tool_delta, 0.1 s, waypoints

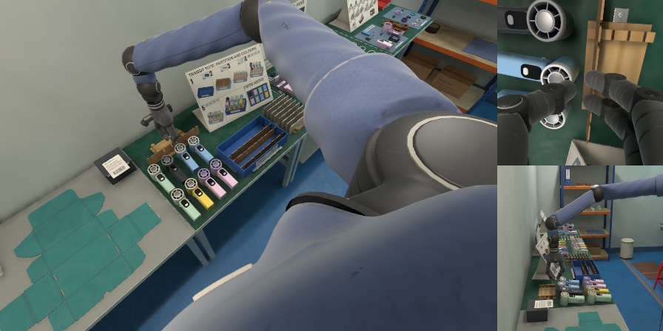R -342 800 684, 3 100 -2, -71 3 70, 8, tips 0 -16 177, 15 14 178, -15 15 178. Base. Camera 1721, 0 83 55, 100 0 0

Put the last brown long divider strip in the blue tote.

R518516509491499500499t500500500i500500500m500500500 B500500500
